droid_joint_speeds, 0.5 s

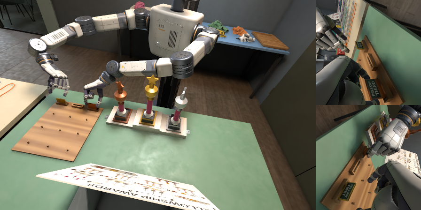R joints 76 48 -79 54 130 -69 -127, 685 -319 869, 54 20 -82, -34 94 0, 38, tips 15 10 124, 15 84 126, 6 43 74, -10 40 66, -21 39 60. L joints 87 -1 -107 75 43 -44 21, 628 -159 831, 54 19 -82, -34 94 0, 26, tips 14 -18 124, 15 -74 125, 7 -43 67, -10 -40 60, -21 -39 54. Torso joints 618. Base. Camera 1009 351 1417, -67 -26 -69, -46 88 12

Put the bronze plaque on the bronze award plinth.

[0.00, 0.00, 0.00, 0.00, 0.00, 0.00, 0.00, 0.60, 0.000, 0.000, 0.000, 0.000, 0.000, 0.000, 0.000, 0.000, 0.000, 0.000, 0.000, 0.000, 0.000, 0.000, 0.000, 0.13, 0.42, 0.01, 0.73, -0.15, -0.24, 0.24, 0.89, 0.000, 0.000, 0.000, 0.000, 0.000, 0.000, 0.000, -0.002, -0.006, 0.001, -0.003, -0.007, -0.001, -0.003, -0.005, -0.002, 0.000, 0.000, 0.000]
